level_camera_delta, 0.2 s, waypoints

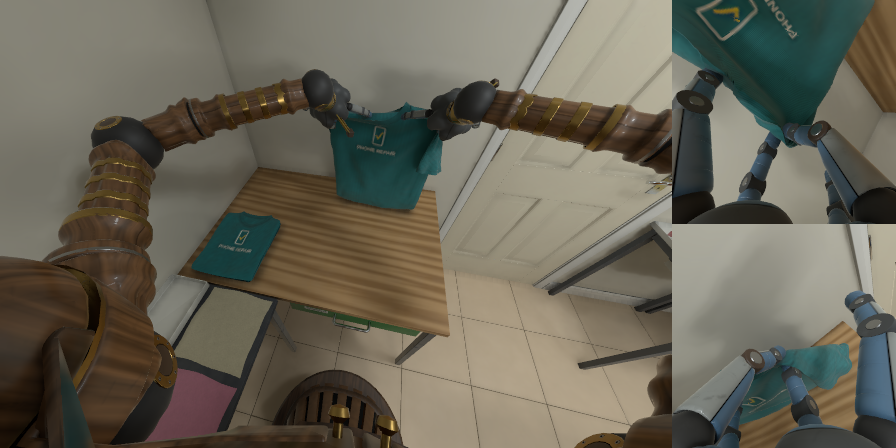R 346 344 751, 16 52 84, -13 86 -50, 0, tips 0 -10 181, 115 0 177, 0 7 182, -116 0 177. L 1 344 830, 17 52 84, -13 86 -50, 0, tips 0 10 178, 116 0 177, 8 -8 180, -116 0 177. Base. Head 11 49. Camera 1626, 0 76 65, 100 0 0

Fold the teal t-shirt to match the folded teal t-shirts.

R488549444501500499501t500525484i500500500m500465478r500500500 L487549444502500500500t500483489i500500499m492529479r500500500
